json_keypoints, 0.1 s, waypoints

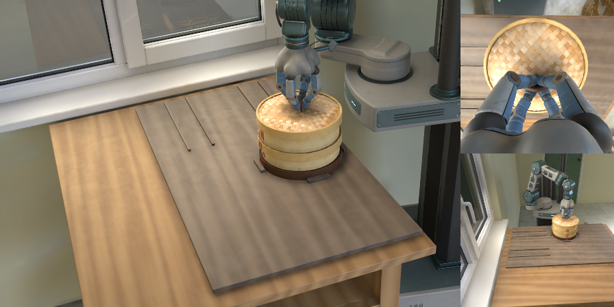R 352 215 185, -1 0 -100, 54 84 0, 3, tips 0 -11 157, 11 0 158, 0 11 157, -10 0 157. Base. Camera 622 1754 1045, -4 -84 -54, -99 11 -8
{"arm": {"points": [352.6, 215.3, 305.2, 345.6, 205.3, 185.2, 358.2, 225.0, 185.2], "thumb": [0.0, -11.2, 156.7], "index": [11.2, 0.0, 157.6], "middle": [0.0, 11.2, 157.3], "ring": [-10.5, 0.0, 157.0]}, "base": [0.0, 0.0, 0.000]}

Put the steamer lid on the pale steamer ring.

{"arm": {"points": [352.5, 215.1, 297.9, 346.5, 206.8, 177.9, 357.3, 223.6, 177.9], "thumb": [0.0, -4.9, 153.5], "index": [-1.7, 1.0, 150.7], "middle": [1.0, -1.8, 149.7], "ring": [0.5, 1.0, 151.0]}}
